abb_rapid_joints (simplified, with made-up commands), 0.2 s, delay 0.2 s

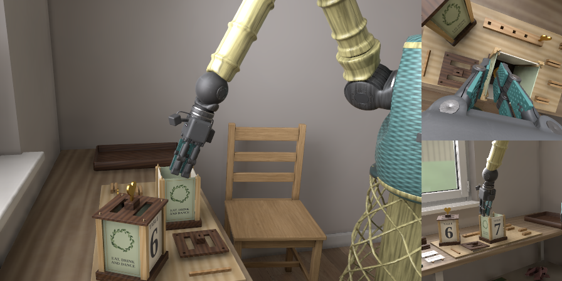R joints 147 11 -19 116 -18 -10 30, 683 -489 943, 28 -20 -94, -57 -82 0, 18. Torso joints 602. Base. Camera 1324 176 1275, -73 -63 -26, -66 75 3
MoveAbsJ [147.4,10.9,-19.3,116.4,-18.0,-10.1,29.9], v10, fine, tool0;
g_MoveTo 18.0;
Set_torso [602.2];
Set_base [0.0,0.0,0.0];

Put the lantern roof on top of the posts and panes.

MoveAbsJ [148.2,10.3,-16.8,116.4,-19.6,-11.2,33.7], v100, fine, tool0;
g_MoveTo 51.7;
Set_base [-0.1,0.0,0.0];
